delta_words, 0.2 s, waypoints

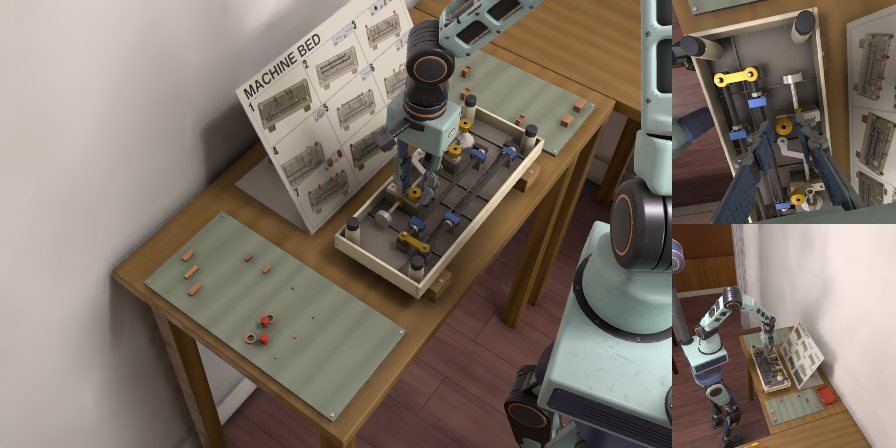R 123 986 832, 0 100 0, -84 0 55, 30. Base. Camera 1093, -1 79 61, 100 1 0

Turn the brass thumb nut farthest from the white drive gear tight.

R ccw 27 B500500500
